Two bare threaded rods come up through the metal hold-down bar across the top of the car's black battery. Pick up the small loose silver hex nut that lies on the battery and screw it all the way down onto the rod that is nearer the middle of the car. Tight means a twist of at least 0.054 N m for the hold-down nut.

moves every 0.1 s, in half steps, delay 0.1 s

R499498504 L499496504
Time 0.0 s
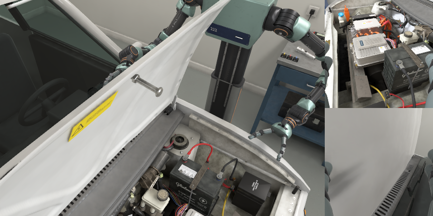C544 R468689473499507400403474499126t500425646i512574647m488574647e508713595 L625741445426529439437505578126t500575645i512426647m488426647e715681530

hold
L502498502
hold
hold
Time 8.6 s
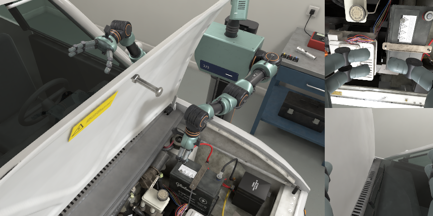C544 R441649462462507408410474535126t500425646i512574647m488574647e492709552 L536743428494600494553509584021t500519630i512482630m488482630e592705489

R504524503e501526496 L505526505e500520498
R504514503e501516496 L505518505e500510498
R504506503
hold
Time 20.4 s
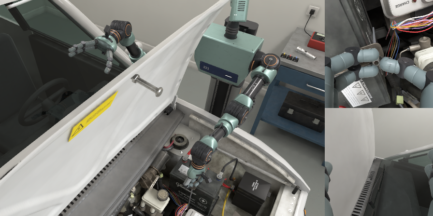C544 R441648462462507408410474535126t500425646i512574647m488574647e492710551 L548787422496600494420493440001t500510629i512492631m488492631e600732489

L504504503
L503506505
L503508505
L503508505
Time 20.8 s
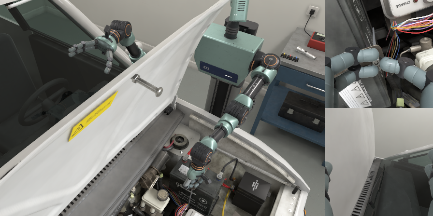C544 R441648462462507408410474535126t500425646i512574647m488574647e492710551 L548789422496600494420493440001t500510629i512492631m488492631e600731489

L503504505
Li500502499m500502499
L503498505
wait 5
L503498507
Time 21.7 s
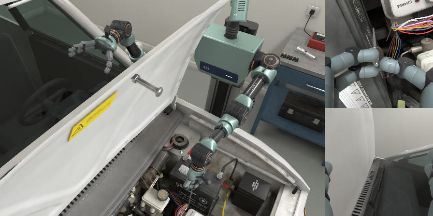C544 R441648462462507408410474535126t500425646i512574647m488574647e492710551 L548790422496600494420493440000t500510629i512492631m488493631e600732489

hold
L503498505
hold
hold
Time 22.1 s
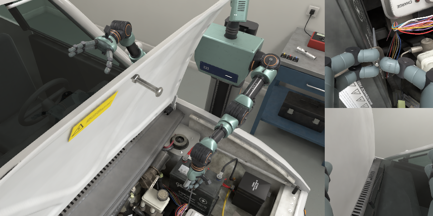C544 R441648462462507408410474535126t500425646i512574647m488574647e492710551 L549790422496600494420493440000t500510629i512492631m488493630e600732489

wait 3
L503496507500506500500
L503496507498544498500
L503496508497586495500
L503496508495608495500
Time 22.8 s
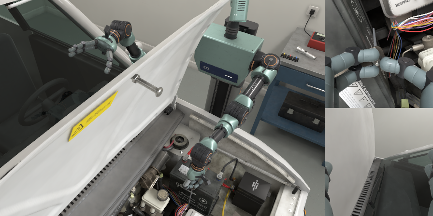C544 R441648462462507408410474535126t500425646i512574647m488574647e492710551 L549790422496600494409494460000t500510629i512492631m488494630e600733490

L503496508495610493500
L503496508495612493500
L503496508495612493500
L503498507495610495500
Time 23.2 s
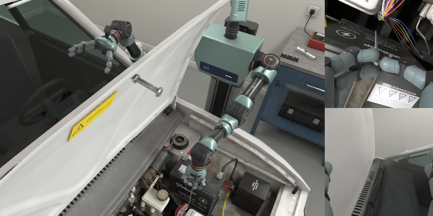C544 R441648462462507408410474535126t500425646i512574647m488574647e492710551 L548790423496600494408498538000t500510629i512492631m488494630e600734490

L505498507495612493500
L505498507495612493500
L503498505495610493500
L505498505495610495500
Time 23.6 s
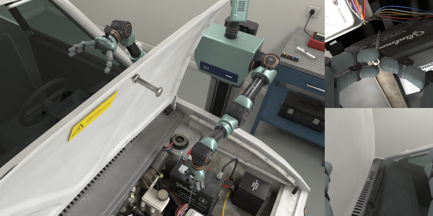C544 R441648462462507408410474535126t500425646i512574647m488574647e492710551 L549790423496600494466504594000t500509629i512492631m488494630e600735490

L505498505495610495500i500503498
L503500505495610493500i500503499
L504500503495610493500i500502499
L504500503495610493500
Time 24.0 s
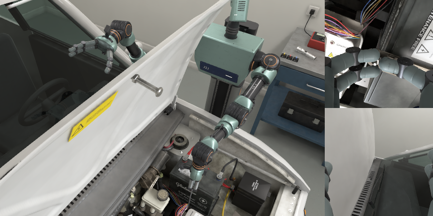C544 R441648462462507408410474535126t500425646i512574647m488574647e492710551 L550790424495600494545507589000t500509629i512494630m488495629e601735491

L502500502495612493500t500499499
L502500502495610493500
L502500502495610493500
L500500502495610493500t500499500
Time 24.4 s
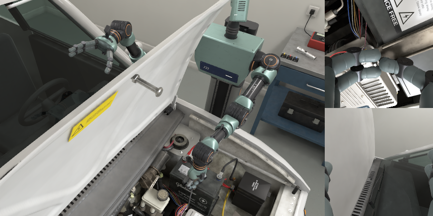C544 R441648462462507408410474535126t500425646i512574647m488574647e492710551 L550790423495600494596506528000t500509629i512494629m488496628e601735490

L499500504495612493500
L499500504495612493500
L499500506495608493500
L497500506495610493500
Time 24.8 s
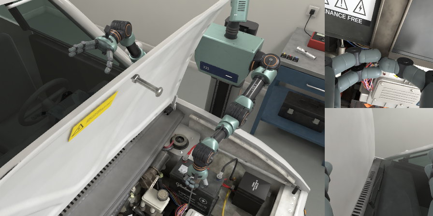C544 R441648462462507408410474535126t500425646i512574647m488574647e492710551 L550790422496600494586501449000t500509629i512494629m488496628e601734490

L497500506495612493500
L499500508495612493500
L499500506495612493500
L499502506495610493500
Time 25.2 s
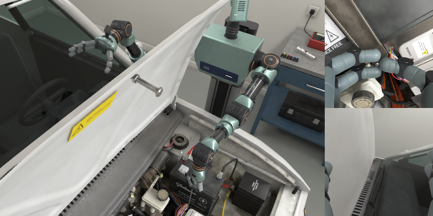C544 R441648462462507408410474535126t500425646i512574647m488574647e492710551 L549790422495600494522495402000t500510629i512494629m488496629e600733490

L499502508495604493500
L501502508497566495500
L501502506500524498500
hold
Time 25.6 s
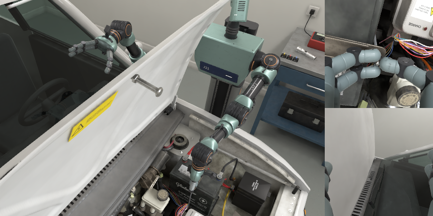C544 R441648462462507408410474535126t500425646i512574647m488574647e492710551 L549790422495600494463492407000t500510629i512494629m488495629e600733489

hold
L503498507
L503494507500492500500t500500499i500499501m500498501
L503494507502454502500t500502500i500495501m500495501
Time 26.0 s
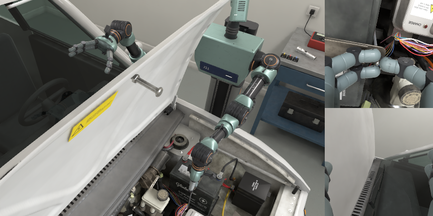C544 R441648462462507408410474535126t500425646i512574647m488574647e492710551 L549790422495600494462493408000t500510629i512494629m488495630e600733489

L505492507503412505500t500504500i500493501m500493501
L505492505505392507500t500504501i500493501m500494501
L506494503505388507500t500503500m500496500
L506496503505388507500
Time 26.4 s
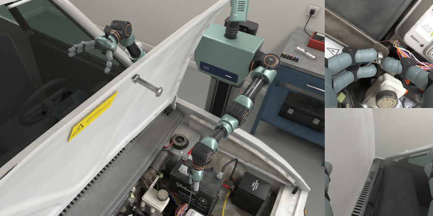C544 R441648462462507408410474535126t500425646i512574647m488574647e492710551 L549789423496600494514495401007t500513630i512488630m488489631e600733490

L505498505505388507500
L505498505505390507500
L505498505505390507500
L503498505505390507500
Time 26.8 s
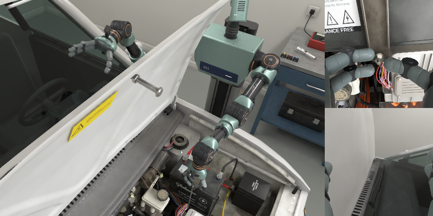C544 R441648462462507408410474535126t500425646i512574647m488574647e492710551 L550789423495600494588501453011t500515629i512486631m488487630e601735490

L503498505505390507500
L503496505505388507500
L501496504505388507500
L501498506505388507500
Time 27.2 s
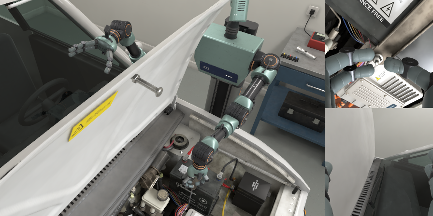C544 R441648462462507408410474535126t500425646i512574647m488574647e492710551 L550788423495600494595506532011t500515629i512486631m488487630e601735490

L501498506505390507500
L501498504505390507500
L500496502505390507500
L500498502505390507500
